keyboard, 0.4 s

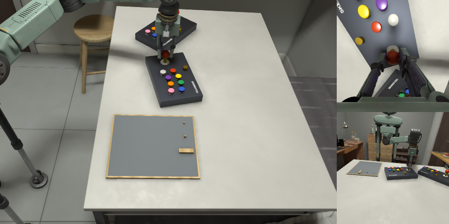R 39 705 902, 0 100 1, -100 0 9, 29. Camera 789, 5 76 65, 100 -7 0

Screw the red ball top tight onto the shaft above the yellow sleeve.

> e30 x9
